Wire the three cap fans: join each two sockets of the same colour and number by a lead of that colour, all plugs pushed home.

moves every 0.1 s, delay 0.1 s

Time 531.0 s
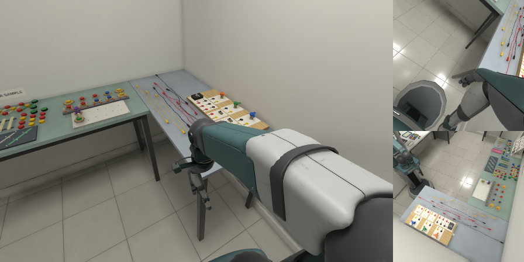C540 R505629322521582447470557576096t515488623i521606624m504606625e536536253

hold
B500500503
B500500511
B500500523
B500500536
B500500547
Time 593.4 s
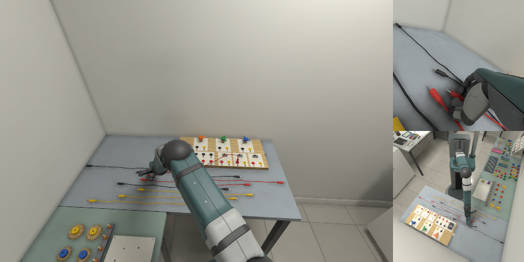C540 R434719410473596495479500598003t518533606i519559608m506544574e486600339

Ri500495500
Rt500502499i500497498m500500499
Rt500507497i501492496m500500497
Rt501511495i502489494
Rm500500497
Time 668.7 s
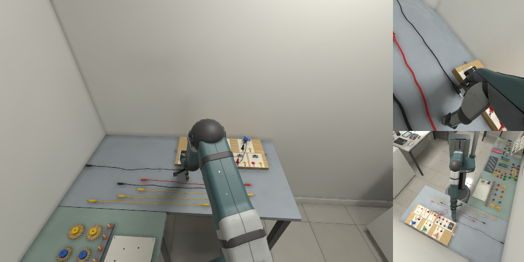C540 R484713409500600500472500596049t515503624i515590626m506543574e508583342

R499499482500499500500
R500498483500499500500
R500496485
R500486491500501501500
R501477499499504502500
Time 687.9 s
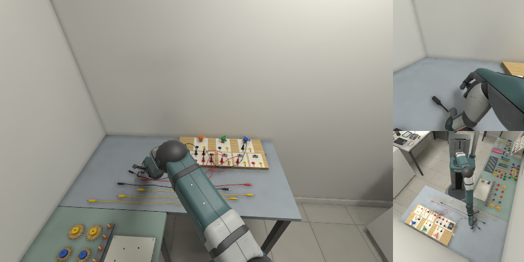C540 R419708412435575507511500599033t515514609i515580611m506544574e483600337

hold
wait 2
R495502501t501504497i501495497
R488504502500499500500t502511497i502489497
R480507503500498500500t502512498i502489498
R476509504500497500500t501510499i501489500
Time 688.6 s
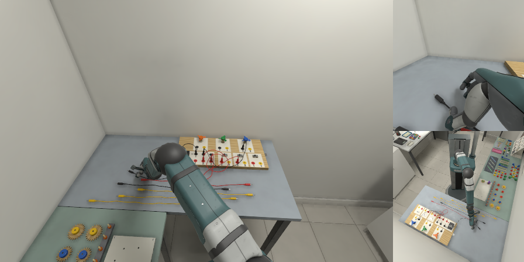C540 R416709413435575506510500600023t516520607i517573608m506544574e481603336

R474510504500497500500t501507500i501495500
R476511504500497500500t500501500i500498499
R484511503t500505497i502490495m500500498
R492511501t500500499i500499500m500500501
R497510500t500501499i500499500m500500501
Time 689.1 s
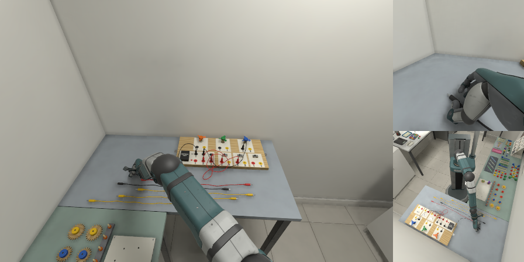C540 R405715415435576503505500600008t517529606i518561606m507544573e478614336

R499509500t501509497i501493498m500500499
R500508500t500500501i499502501m499500500
R500507500
Rm500500501
hold
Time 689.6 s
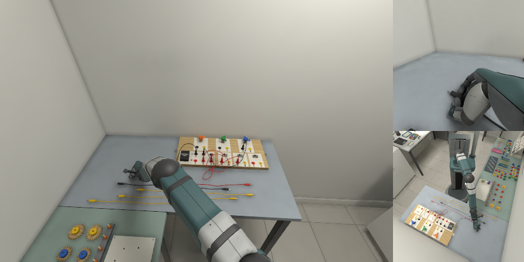C540 R404719415434575503505500600007t518531606i518562607m506544574e477618336

R501503500500500500500
Rt499498501i499503501
hold
Rt499503501i500497502
Rt499504500i500496501
hold
Rt500503500i501495500
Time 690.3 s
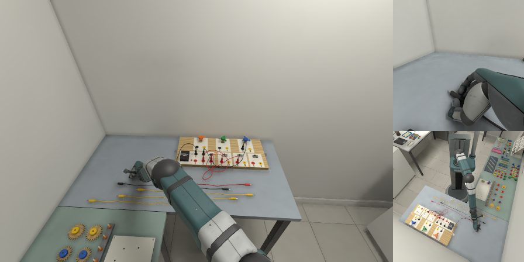C540 R404718415434575504505500600005t518533607i518561608m506544574e477618336

Rt500502500i501495500
R500503499t500499500i500499500
Ri500500499m500500499
Rm500500498
Rt500501500i500499500m500500497
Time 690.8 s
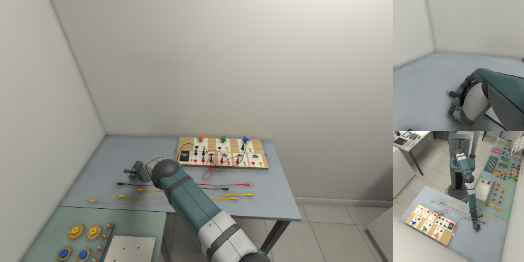C540 R404719415434575504505500600003t518533606i519559607m506544574e478618336

hold
hold
R500502499500497496500
R500501499500494491500
R499501500500490485500
R499501500500488483500
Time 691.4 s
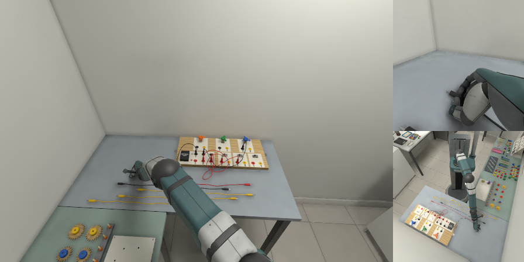C540 R404719415441580500500499600003t519534606i519558607m506544571e477617336

R500501500501488485500
R500501500501491489500
R500501499500495494500
hold
hold
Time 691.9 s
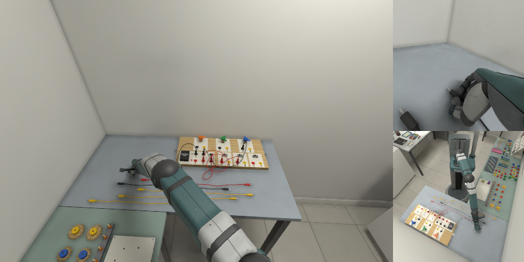C540 R405719415458591493484500599002t519534606i519558607m506544571e477618336

hold
Rt499503499i500496499m500500499
Rt500507497i501493497m500500498
Rt500511495i502490495m500500497
R500499500m500500497
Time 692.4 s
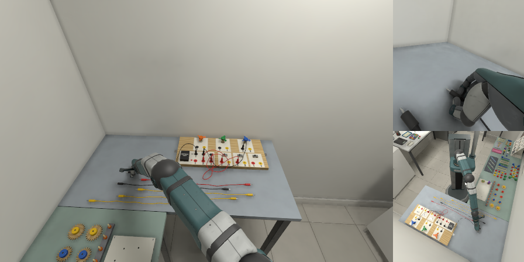C540 R405719414458591493484500599000t518535606i519557607m507544570e477618336

R500490500m500500497
R503478501501500500500t501508496i501492496m500500497
R516468502503499498500t501504498i500495498m500500497
R532465503505497496500t501503499i500496498m500500497
R547467505507496493500i501495498m500501498
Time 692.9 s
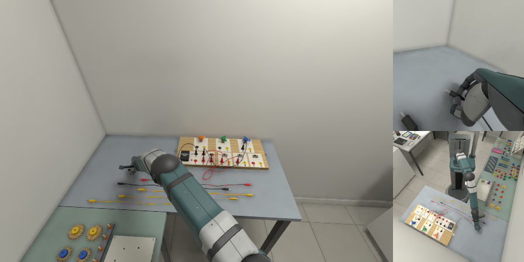C540 R410710415460592495483498599000t517536605i518557608m507544565e480604336

R557471506508496491500t501505498i501494497
R561473506508495490500t501507497i501493497m500501499
R563474506508495489500t501508496i501492496
R564476507508496488500t502509495i502492495
R566480507508496488500t502510495i502491494
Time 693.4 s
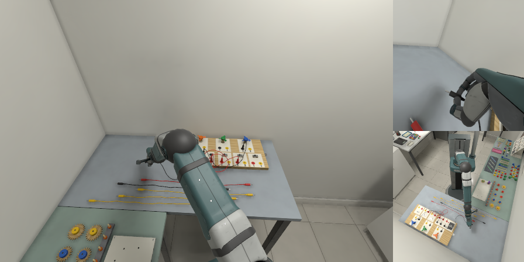C540 R440695418475597507474487596000t517535606i518556608m507545563e494582336

R568484508508497487500
R569488508507497487500i502490495
R571493508507497486500
R572497508507497485500
R573499508507498485500
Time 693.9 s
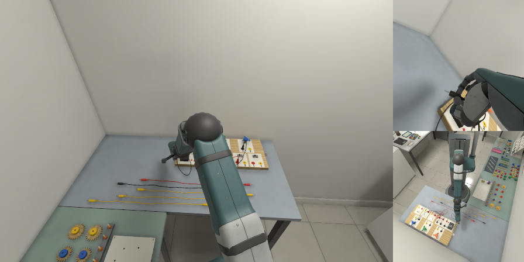C540 R475689422497598520465480591000t518535606i521556608m507545563e509572336

R573499509506498485500
R573499508505498484500
R573499508504498484500
R573499508504499484500
R574499508504499483500
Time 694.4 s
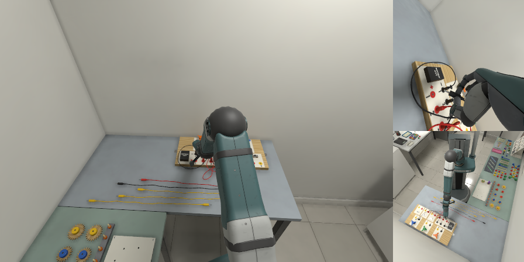C540 R513688427523593530456482588000t518535606i521556608m507545563e524570338

R574499508503499483500
R573499509502499483500
R573500508501499483500
R569500511501498483500t503511495i499489493
R548503524501496485500
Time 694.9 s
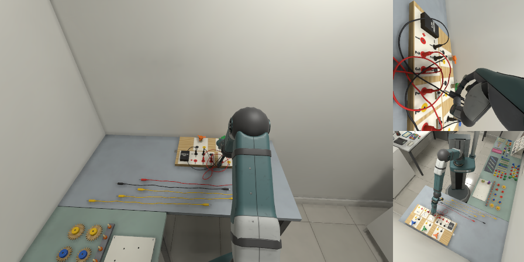C540 R551687432548581534450493586000t518535606i521556608m507545563e539573340

R521504539500494488500
R492506547500493493500i502490494
R472506548500493498500
R463507547501493500500
R462509544501494500500
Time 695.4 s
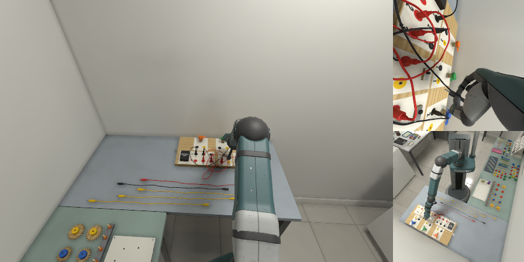C540 R553689453555573540440501580000t519536606i521556608m507545563e537589348

R470517533501495500500
R480524520
R488527509
R494524503
R497514500500500500500t502507497i499492495
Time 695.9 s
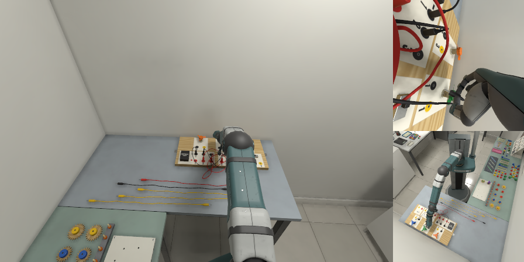C540 R543700465552573544436500577000t519536606i521556608m507545563e534606353

R498505500t501504498i498495497
hold
hold
R498503501497496496500
R498505502494494493500
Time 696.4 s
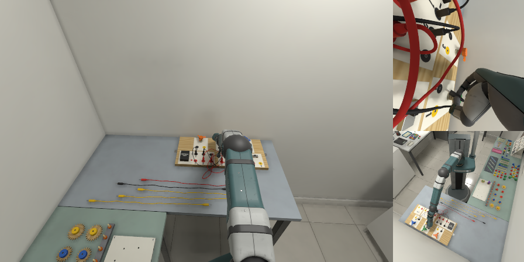C540 R543702465553573544436501576001t519535606i519556608m507545563e533607353

R499507501495495494500
R500506500
R499506499
R499504500
R499503499
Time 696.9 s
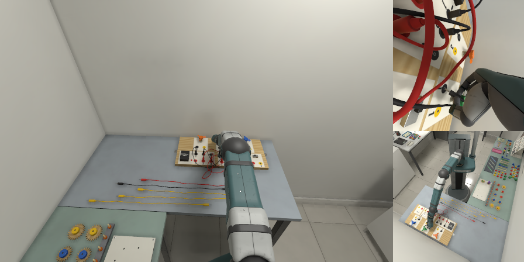C540 R542706466555572543431509572001t519535606i519556608m507545563e533611353

R499502499
R498501499
R498501498501500501500
R497501496504502503500
R495500495507503505500t501506498i501495497
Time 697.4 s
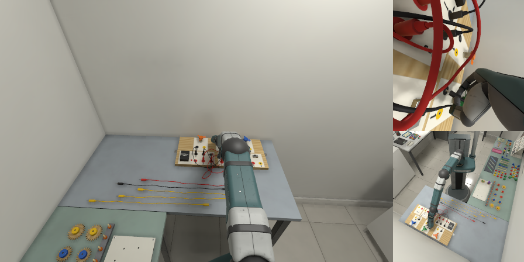C540 R542706465554572544432508573001t519535606i519556608m507545563e533609353

R494501494508503505500t501507498i501494497
R494502495507503505500t501508497i501493496
R497503497t502509496i502492495
R500504499t501511495i502490495
Rt501512494i502489494
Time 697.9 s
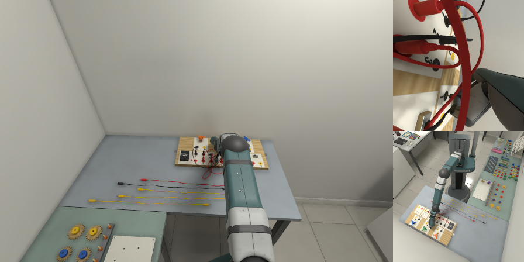C540 R539706463551571549435495576001t518535606i519556608m507545563e532608353

hold
hold
R501502500
hold
hold
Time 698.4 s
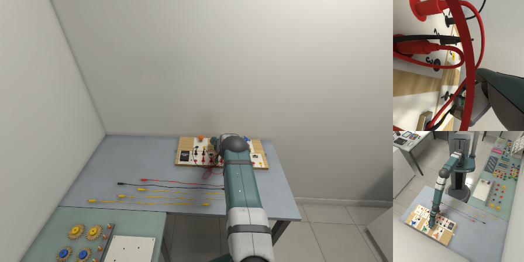C540 R539707463551571549435495576001t517535606i518556608m507545563e532608353

R501504500
R501505500
hold
R501504500
hold
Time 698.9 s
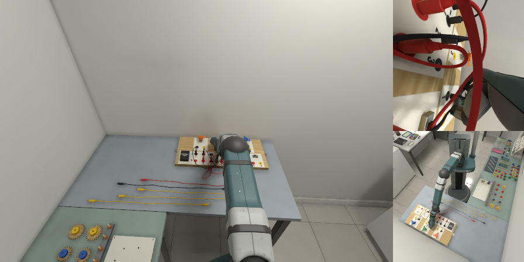C540 R540707463551571548435495576001t517535606i518556608m507545563e532609353

hold
hold
hold
R501501499t503518489i504483488m500500501
R501502499t505526482i506476481
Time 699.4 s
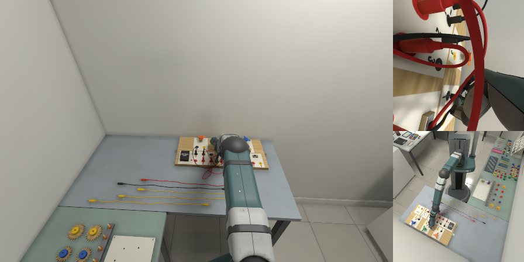C540 R540707463551571548435495576000t517535606i518556608m507545563e532609353

R501504500t504527480i506475479
R501507500t504525483i506477482m500500499
R500510500500500500500t504527480i506475479
R500512499t505527480
R500513499
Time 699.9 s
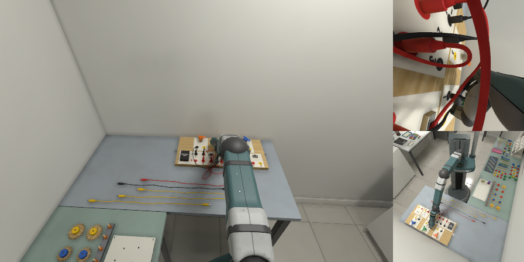C540 R540708464551570549435495576000t516536606i518557609m507545563e532610354

R501513500i506474478
R501513500
R501512501
hold
hold
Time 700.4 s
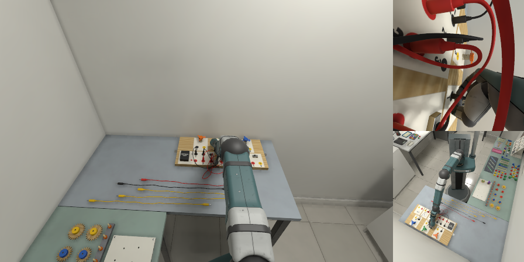C540 R540710464551570549435495576000t515536606i519557609m507545562e532611354

R501504501
R501499501
R501498501
hold
hold
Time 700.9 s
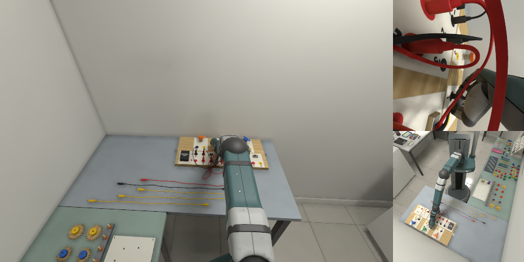C540 R540709463552571548435495576000t516536606i519557609m507545562e532610353

R500501501t505524484i505477481m500500501
R500503501t503509496i502493493m500499505
Rt500486503i498515501m500498508
R500502501t499480504i496524501m500500506
R500501501t499476503i496527502m500500506
R500497499t499485501i497514501m500500506
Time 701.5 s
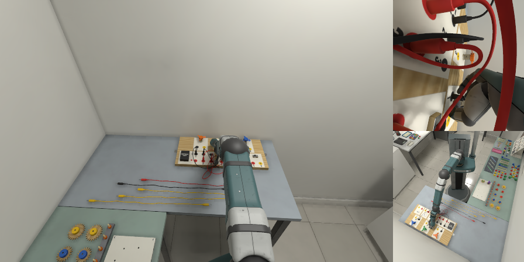C540 R540710463551571549435495576021t515523609i517573610m507544569e532611353

R496491495t500494500i499503500
R490484491500499501500m499501504
R488478486498502505500m499501501
R491474485496506510500
R498474488493511516500m500500499
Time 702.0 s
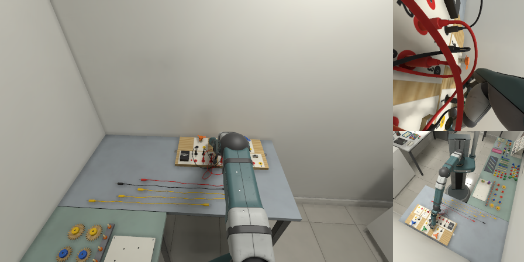C540 R536703459549574547436493577034t515513610i515581610m506544575e531599351

R504477491490516521500
R508478493489520523500
R509478492490522523500
R510477491490523522500
R512479487490522520500
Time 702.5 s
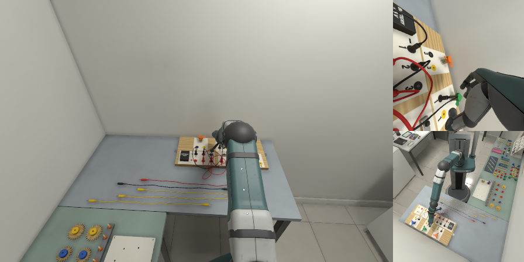C540 R538692453528594521468489594034t515513610i515581610m506544574e533587347

R520484472492519514500
R528491455494514508500
R532497443496508502500
R534502440497503497500
R534506440497501495500
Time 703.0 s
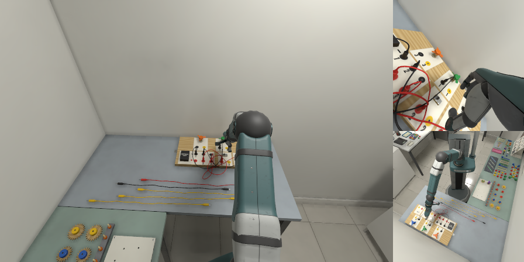C540 R549686432514599505495496600034t515513610i515581610m506544574e540571338

R534509441497502495500
R532514444498503496500
R530521449498503497500
R526530457498504498500
R522535464499504499500
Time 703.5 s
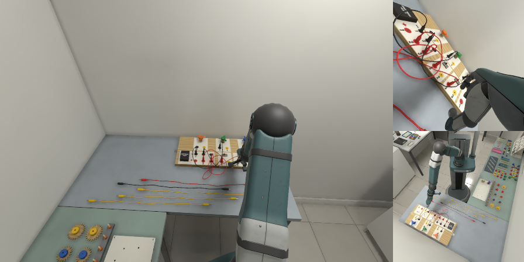C540 R565693404520598501500499600034t515513610i515581610m506544574e548566332

R517531473500504499500
R512523481500503499500
R507513490
hold
hold
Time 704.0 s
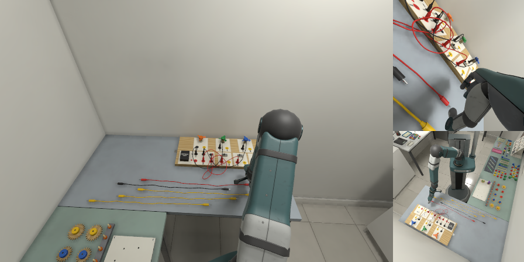C540 R571706393521598499505500600034t515513610i515581610m506544574e552571335

hold
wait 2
R500502500t502512497i502488498
R500505500
R499509501t502511497i502490498
R499512501500499500500t501508499i501493499
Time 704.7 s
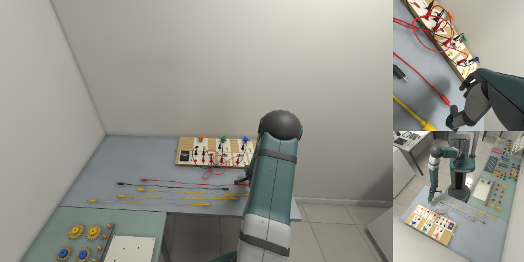C540 R571707393522598499505500600019t517523607i517570609m506544574e553573336

R499513501t500501499i500497498
R499514501500499500500t500505497i502489495m500500498
R499514501t500499500i500498500m501500500
R499513501t500501501m500500501
R499512500t500502500i500498501m500500501
